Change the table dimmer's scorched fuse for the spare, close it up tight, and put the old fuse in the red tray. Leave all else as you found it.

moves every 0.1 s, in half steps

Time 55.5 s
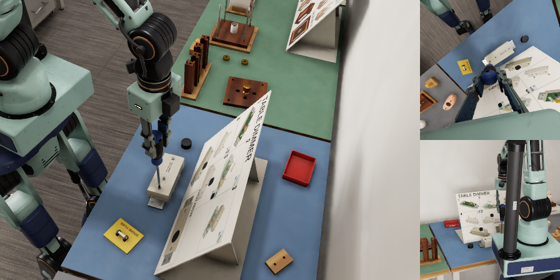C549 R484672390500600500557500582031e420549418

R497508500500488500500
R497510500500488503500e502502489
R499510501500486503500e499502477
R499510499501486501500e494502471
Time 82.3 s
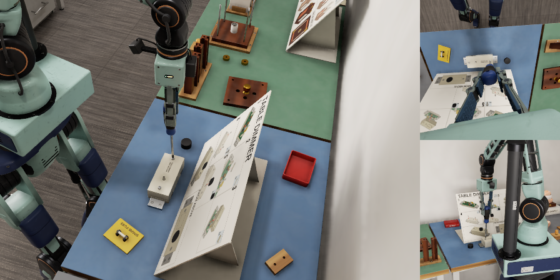C549 R491671414500600500508500600031e422550428

hold
hold
R500502503
R500504506500498500500
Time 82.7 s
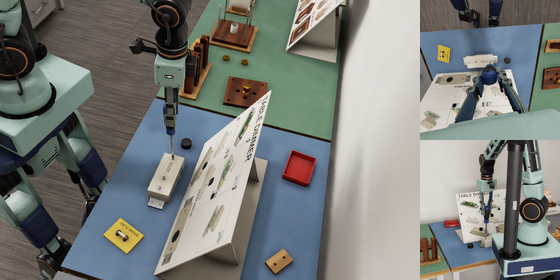C549 R491671414500600500508500600031e422550428

R500508503500484500500
R500512500500464500500
R500508497501432501500
R498506496501404501500
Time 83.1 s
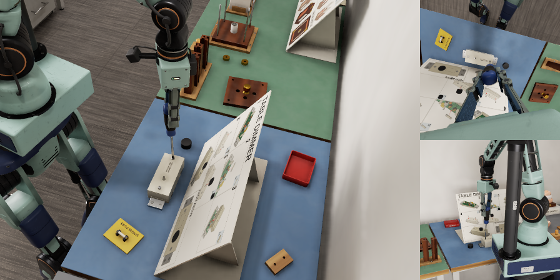C549 R491673414500600500470500596031e423550428

R498506496500392500500
R500506497500388500500
R501506496500390500500
R503506497501388501500
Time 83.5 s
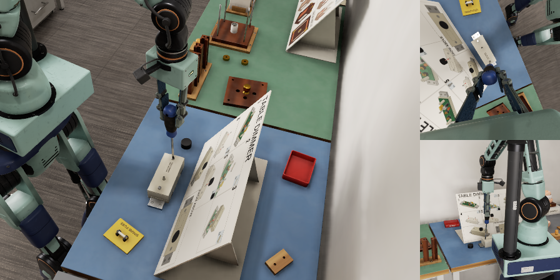C549 R491672413500600500409500542031e423550426

R501506499500388500500
R501506499500388500500
R501506499500390500500
R503506500499388501500
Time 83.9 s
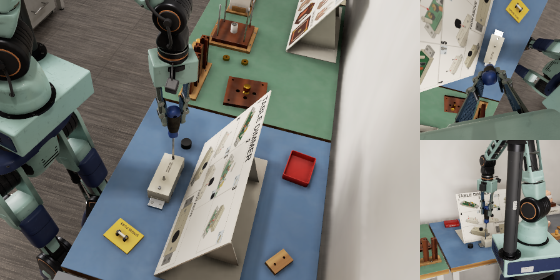C549 R492672413501600500408501461031e423550425

R503506500499388501500
R503506500500388500500
R501506501500390500500
R503506503499390501500
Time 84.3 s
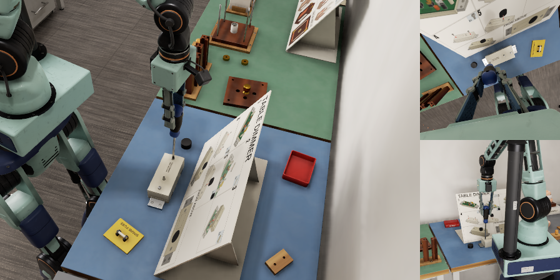C549 R493672413501600500468500405031e423550424

R503506503499388501500e507502504
R500506503500388500500
R497506503500390500500
R497506503500388500500
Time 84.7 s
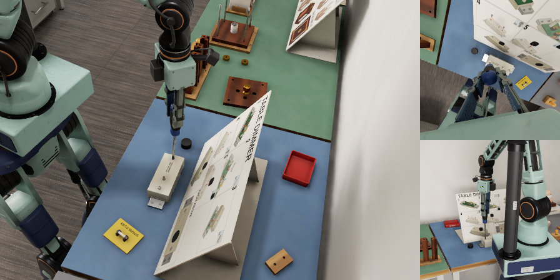C549 R493672414501600500549500413031e423550424

R499506501500390500500
R497506503499390501500
R497506503499388501500
R496506502500388500500
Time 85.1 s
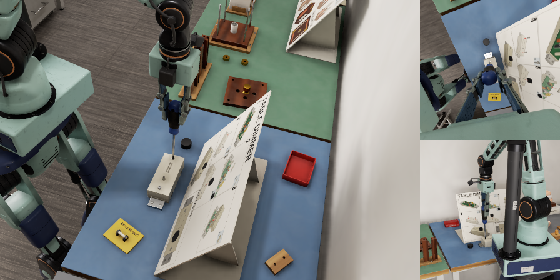C549 R493672415500600500598500478031e423550423

R494506500501390501500
R496506502500390500500
R496508502499388501500
R496508499500388500500
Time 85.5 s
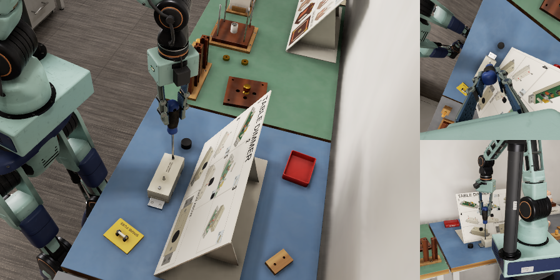C549 R492672415500600500582500558031e422550421

R496508496501388501500
R496508496501396501500
R496508499499428501500
R497508500499466501500
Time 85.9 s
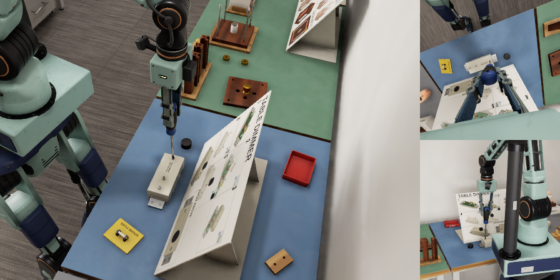C549 R491672415501600500532500595031e421550420

R499508499500482500500
R499508499501484501500
R497508500500484503500
R497508500499484501500e505502483
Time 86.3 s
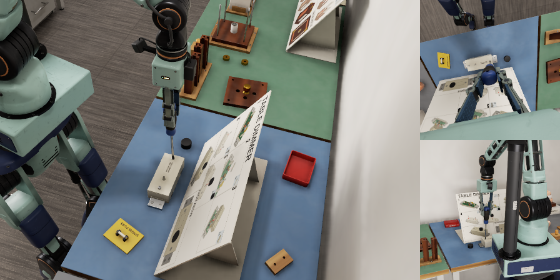C549 R491672414500600500520500598031e421550420

R497508500499484501500e503504467
R497508497501486501500e505506462
R499508499501486501500e504506460
R499508499500484503500e505506459
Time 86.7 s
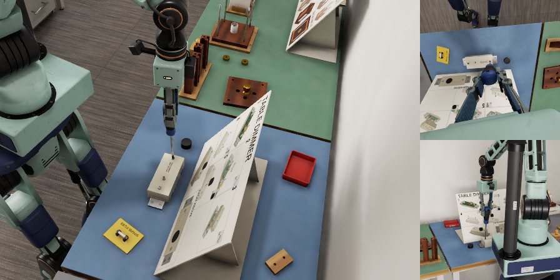C549 R491672414501600500508500600031e421550414

R499508499501484501500e505508459
R499506499501486501500e504508457
R497508500501486501500e504508457
R499506499501484501500e504510460
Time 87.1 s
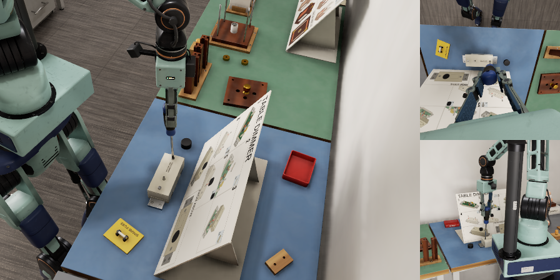C549 R491672414501600499497501600031e420551406

hold
R500506500501496501500
hold
R499506501
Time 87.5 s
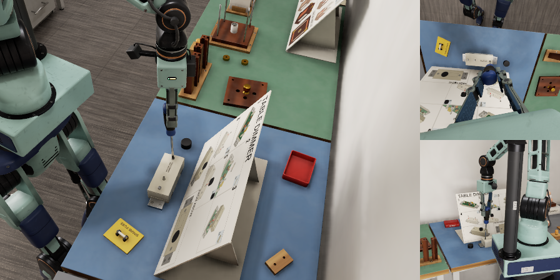C549 R491672414500600500493500600031e420552403

R499506501501502501500
R500498500501514501500e499502486
R501488501501532501500
R501488501501562501500e496498507
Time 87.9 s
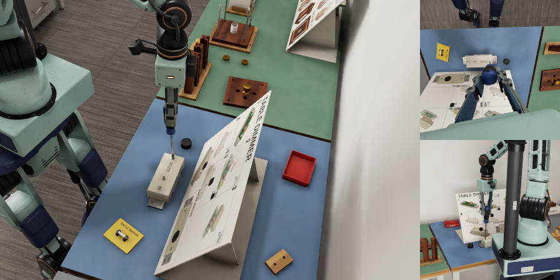C549 R491671414500600500511500599031e420552403

R503494503499592501500
R503500503499606501500
R503500503500610500500
R501500501500612500500
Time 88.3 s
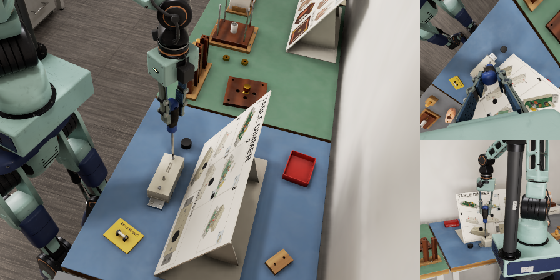C549 R492671415500600501579500562031e420551407

R503498500499608501500
R506498500499610501500
R506500500499610501500
R504500498500610500500
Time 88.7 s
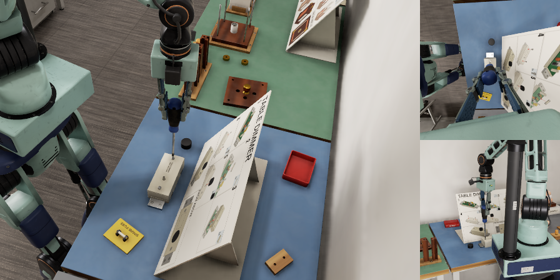C549 R493671415499600500598501483031e421551410

R503500497499610499500
R500500497499610501500
R500500497499610501500
R501500496500608500500
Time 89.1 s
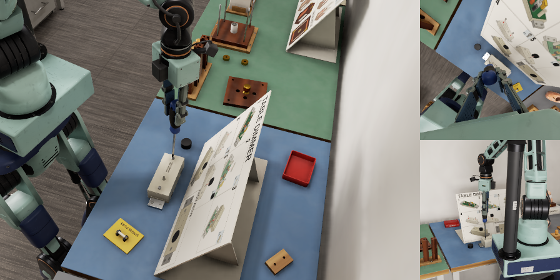C549 R493671414500600500553500416031e422550413

R501500496500610500500
R500500497500610500500
R500500497500612500500
R497500497500612500500
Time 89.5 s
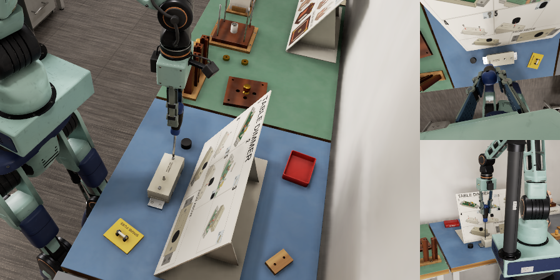C549 R493671413500600500473500404031e422550415

R496500499499610501500
R496500499499610501500
R499498499500610500500
R497498500500610500500
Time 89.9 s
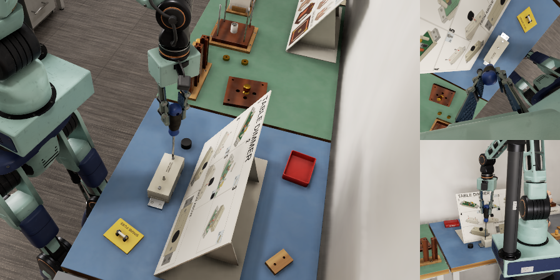C549 R492671413500600500410500456031e421550416

R497500500500608500500
R496500502500608500500
R496500502499610501500
R497500503499612501500
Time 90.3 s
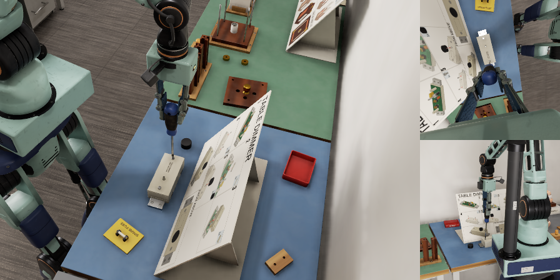C549 R491671413500600500407500537031e421550418

R497500503500610500500
R497500503500610500500
R499500504499608501500
R500500503499576501500
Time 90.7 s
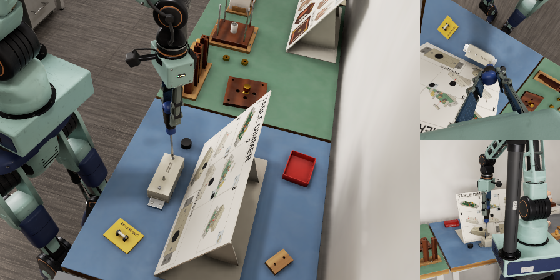C549 R491671414500600500462500593031e421550419

R501500501500536500500
R500498500500518500500
R500498500500514500500
R500500500500512500500
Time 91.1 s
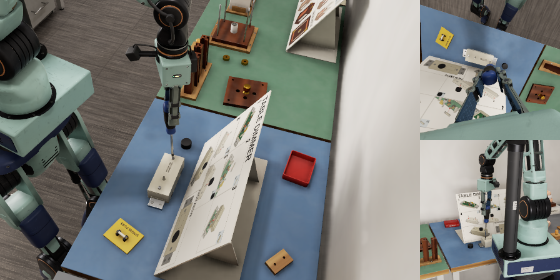C549 R491671414500600500476500597031e421550419

R499500501500512500500
R499500501500512500500
R500500500500512500500
R500500500500512500500
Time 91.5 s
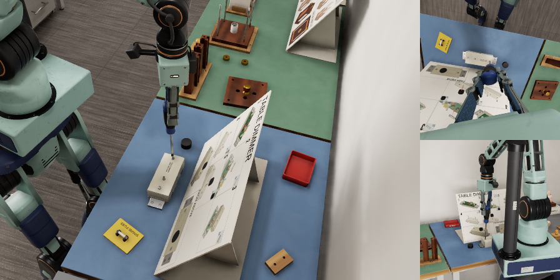C549 R491671414500600500485500599031e421550419

R500500500500512500500
R500498500500512500500
R500500500500514500500
R500502500499514501500e504500520
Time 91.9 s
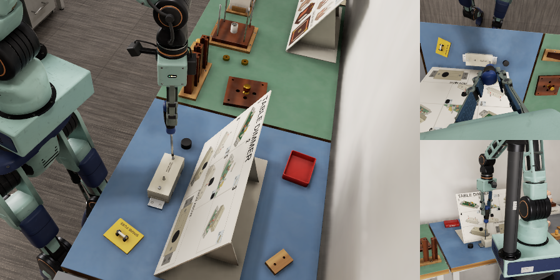C549 R491671414500600500496500600031e420549419

R500502500499512501500e506500532
R500498503499512499500e502500534
R500498500499512499500e501500531
R499500499500512500500e504502531
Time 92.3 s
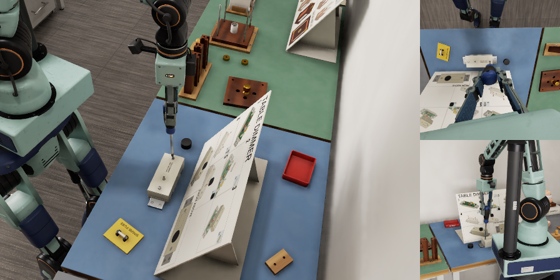C549 R491671415500600500505500600031e421549426

R500498500500510500500e503502527
hold
R501498499
hold
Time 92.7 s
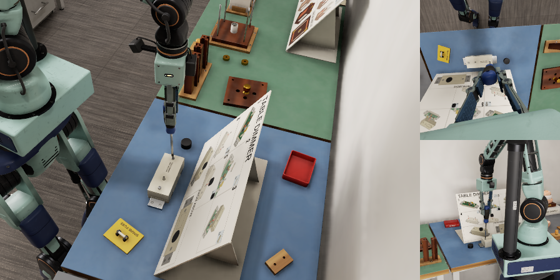C549 R491671415500600500508500600031e422550430

hold
R501502499
R503504497500498500500
R501508499500484500500
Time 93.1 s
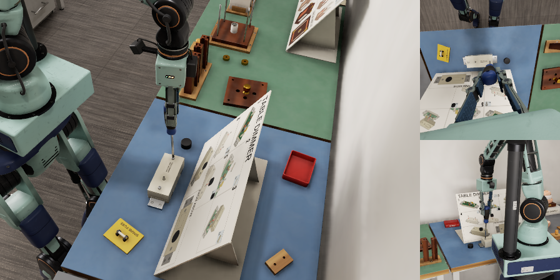C549 R492671414500600500506500600031e422550430

R499512499500464500500
R497510497500432500500
R498506496500406500500
R501506496500394500500
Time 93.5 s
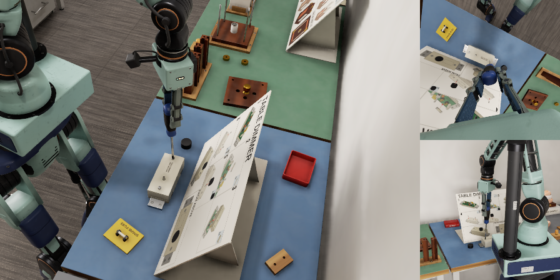C549 R491672414500600501451500587031e423550429

R501506496500388500500
R501506496500388500500
R501506496499390499500
R503506497499390499500
